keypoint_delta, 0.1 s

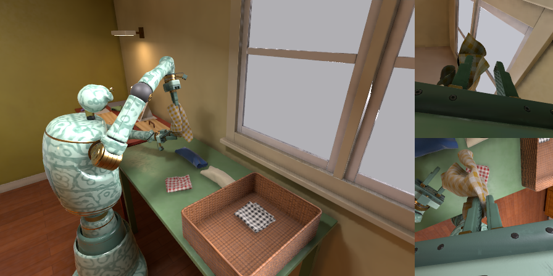R -176 355 1196, 20 95 -25, 57 -32 -76, 10. L -192 588 1265, 91 -17 -39, 39 -1 92, 37. Base. Camera 819, 0 43 90, 100 0 0

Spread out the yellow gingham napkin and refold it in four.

R500500500502498497497501504 L501499499500500501501500501 B500500500
